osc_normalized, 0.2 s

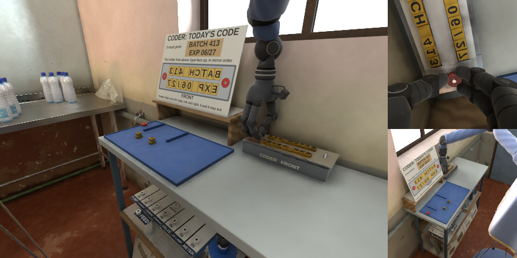R 865 -267 66, 1 1 -100, -98 20 -1, 11, tips 0 -18 175, 15 14 176, -15 19 177. Base. Camera 313 -606 320, 58 73 -36, 78 -63 -2

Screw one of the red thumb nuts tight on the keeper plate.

[0.002, 0.000, 0.001, 0.004, -0.001, -0.128, 1.00, 0.000, 0.000, 0.000, 0.000, 0.000, 0.000, 0.000, -0.009, -0.007, 0.000, 0.000, 0.000]
